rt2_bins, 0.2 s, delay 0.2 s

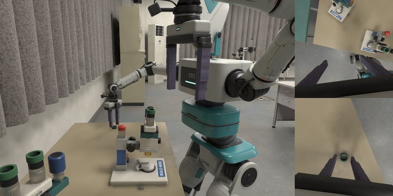R 392 -545 770, 0 0 -100, -83 -56 0, 53. L 400 330 1178, 0 0 -100, 0 -100 0, 128. Base. Camera 694 785 1284, -37 -90 -24, -92 38 0

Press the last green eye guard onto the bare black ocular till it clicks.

0 128 128 126 128 128 128 149 128 128 128 128 128 128 0 128 128 128
